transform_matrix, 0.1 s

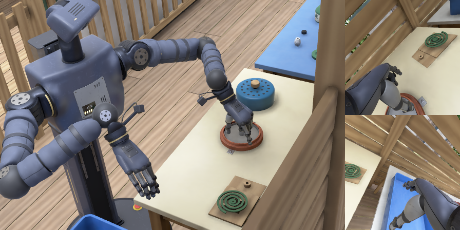R 535 -113 255, 0 0 -100, 100 0 0, 96, tips 15 -12 123, 21 106 124, 4 106 125, -13 107 122, -28 104 102. L 474 351 94, 2 0 -100, -100 -6 -2, 58, tips 15 3 124, 15 -96 126, 6 -44 74, -10 -40 66, -21 -39 59. Base. Camera 1453 -654 1290, -64 47 -61, 65 75 -11
right matrix: 0.000 1.000 0.000 0.535 1.000 0.000 -0.001 -0.113 -0.001 0.000 -1.000 0.255; gripper: 0.096; thumb: 0.015 -0.012 0.123; index: 0.021 0.106 0.124; middle: 0.004 0.106 0.125; ring: -0.013 0.107 0.122; little: -0.028 0.104 0.102
left matrix: 0.063 -0.998 0.016 0.474 -0.998 -0.063 -0.004 0.351 0.005 -0.016 -1.000 0.094; gripper: 0.058; thumb: 0.015 0.003 0.124; index: 0.015 -0.096 0.126; middle: 0.006 -0.044 0.074; ring: -0.010 -0.040 0.066; little: -0.021 -0.039 0.059
base: 0.000 0.000 0.000

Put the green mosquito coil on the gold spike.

right matrix: 0.000 1.000 0.000 0.534 1.000 0.000 0.000 -0.113 0.000 0.000 -1.000 0.255
left matrix: 0.173 -0.985 0.022 0.500 -0.985 -0.173 0.005 0.317 -0.001 -0.022 -1.000 0.091; index: 0.015 -0.097 0.126; little: -0.021 -0.040 0.059
